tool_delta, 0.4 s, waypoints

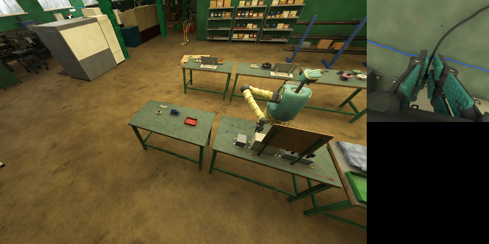R 877 1362 1014, -2 100 -7, 94 -1 -34, 11. Base. Camera 2300, -5 73 68, 100 6 0

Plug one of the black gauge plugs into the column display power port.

R483490511500500503489 B500500500
